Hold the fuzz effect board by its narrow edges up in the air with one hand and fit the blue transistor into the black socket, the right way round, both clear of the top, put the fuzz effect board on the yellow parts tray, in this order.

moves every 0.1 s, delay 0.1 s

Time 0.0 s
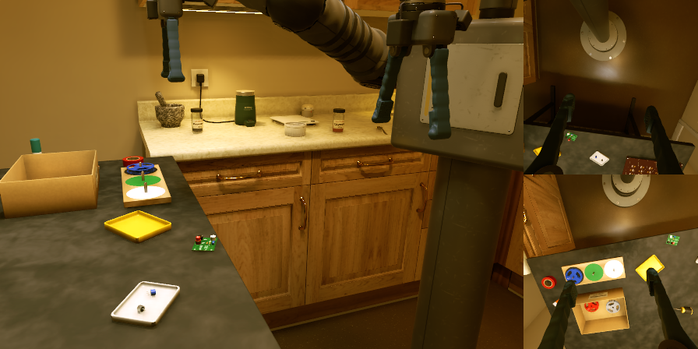C517 R450518482500600500533500405124e514481436 L558531408500600500533500405124e611471343

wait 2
R500500503501499500500
R500501507503499499500
R500502512505498499500
R501503517508497498500e493513501
R501502523511495498500e491518501
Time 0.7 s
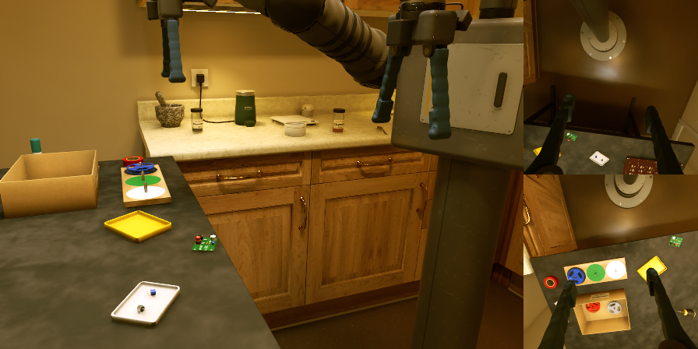C517 R450518484501600503534503406124e513482437 L558531408500600500533500405124e611471343

R502502528513494496500e489523502
R503501533516493495500e488525503
R504499537518492493500e487529504
R506496541521491492500e487533504
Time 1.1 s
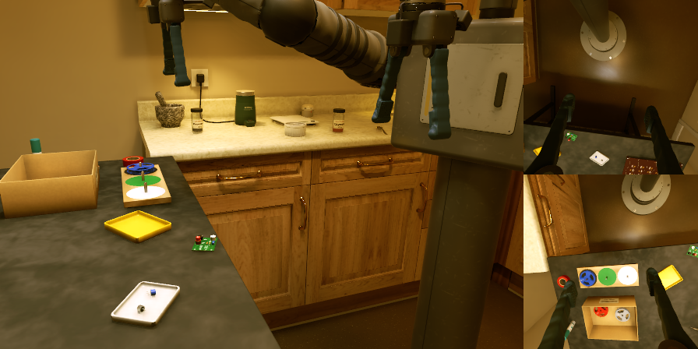C517 R451518492503599516540513409124e511488437 L558531408500600500533500405124e611471343

R507493543523490490500e486537506
R509489544526489487500e486541507
R510484543528489484500e486545510
R512478541530489481500e487549512
